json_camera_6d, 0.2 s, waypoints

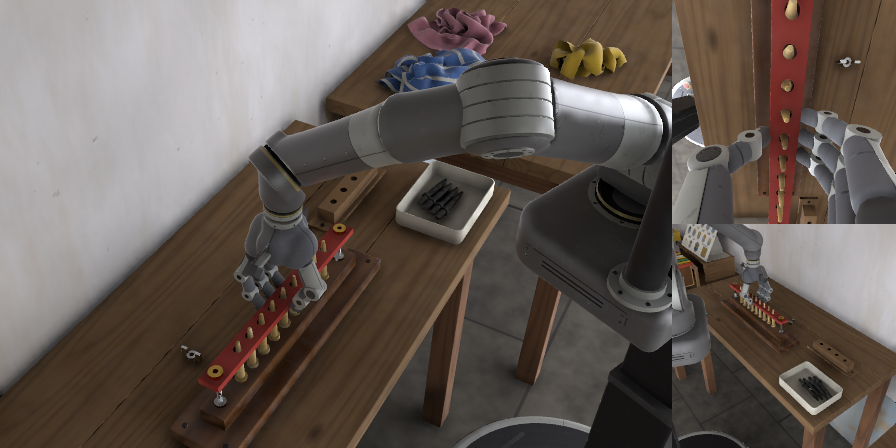R -90 120 1401, -4 74 67, -87 -35 34, 33, tips 0 -28 175, 30 28 178, 0 27 178, -30 27 178. Base. Camera 1965, 1 -75 -66
{"arm": {"position": [-0.090, 0.120, 1.401], "rotation": [-0.490, 0.567, -0.662, -0.871, -0.354, 0.341], "gripper": 0.033, "thumb": [0.000, -0.028, 0.175], "index": [0.030, 0.028, 0.178], "middle": [0.000, 0.027, 0.178], "ring": [-0.030, 0.027, 0.178]}, "base": [0.000, 0.000, 0.000]}

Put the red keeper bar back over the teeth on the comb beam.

{"arm": {"position": [-0.090, 0.129, 1.411], "rotation": [-0.490, 0.566, -0.663, -0.871, -0.355, 0.340], "gripper": 0.018, "thumb": [0.000, -0.012, 0.169], "index": [0.030, 0.019, 0.175], "middle": [0.000, 0.017, 0.175], "ring": [-0.030, 0.018, 0.175]}, "base": [0.000, 0.000, 0.000]}
